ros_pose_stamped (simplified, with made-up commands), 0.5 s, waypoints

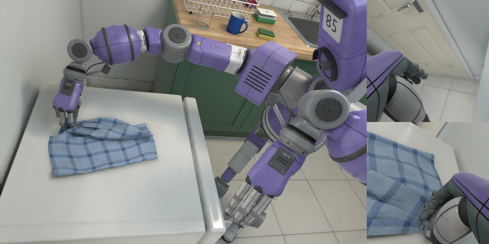R 563 -570 863, 2 1 -100, 89 45 2, 0, tips 17 46 119, 23 58 123, 6 58 123, -10 40 60. L 530 -34 1069, 0 0 -100, -100 0 0, 96, tips 15 12 123, 21 -106 124, 4 -106 125, -13 -107 122. Camera 872 -68 1510, -64 -29 -71, -59 77 23
right_pose: {position: {x: 0.5627, y: -0.5703, z: 0.8628}, orientation: {x: 0.524, y: 0.852, z: 0.011, w: 0.006}}
right_gripper: {position: 0.0000}
right_thumb: {thumb_x: 0.0165, thumb_y: 0.0463, thumb_z: 0.1193}
right_index: {index_x: 0.0229, index_y: 0.0580, index_z: 0.1232}
right_middle: {middle_x: 0.0062, middle_y: 0.0579, middle_z: 0.1225}
right_ring: {ring_x: -0.0102, ring_y: 0.0404, ring_z: 0.0596}
left_pose: {position: {x: 0.5305, y: -0.0339, z: 1.0692}, orientation: {x: -0.707, y: 0.707, z: 0.000, w: 0.000}}
left_gripper: {position: 0.0960}
left_thumb: {thumb_x: 0.0150, thumb_y: 0.0120, thumb_z: 0.1231}
left_index: {index_x: 0.0211, index_y: -0.1057, index_z: 0.1242}
left_middle: {middle_x: 0.0040, middle_y: -0.1062, middle_z: 0.1253}
left_ring: {ring_x: -0.0125, ring_y: -0.1069, ring_z: 0.1215}

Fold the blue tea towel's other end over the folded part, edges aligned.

right_pose: {position: {x: 0.5671, y: -0.5684, z: 0.8621}, orientation: {x: 0.523, y: 0.852, z: 0.010, w: 0.005}}
right_thumb: {thumb_x: 0.0173, thumb_y: 0.0551, thumb_z: 0.1168}
right_index: {index_x: 0.0216, index_y: 0.0502, index_z: 0.1216}
right_middle: {middle_x: 0.0054, middle_y: 0.0507, middle_z: 0.1208}
right_ring: {ring_x: -0.0102, ring_y: 0.0414, ring_z: 0.0565}
left_pose: {position: {x: 0.5308, y: -0.0342, z: 1.0689}, orientation: {x: -0.708, y: 0.707, z: 0.000, w: 0.000}}
